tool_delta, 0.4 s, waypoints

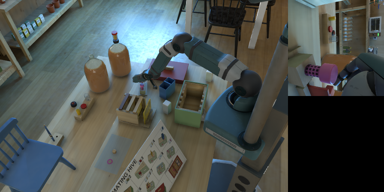R -123 1199 1239, 5 76 64, -100 6 1, 25, tips 15 19 125, 15 74 125, 6 44 75. Base. Camera 2065, -6 74 67, 100 8 0

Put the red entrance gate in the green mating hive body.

R503500503500500500495t500507500i500496500m500500500 B500500500
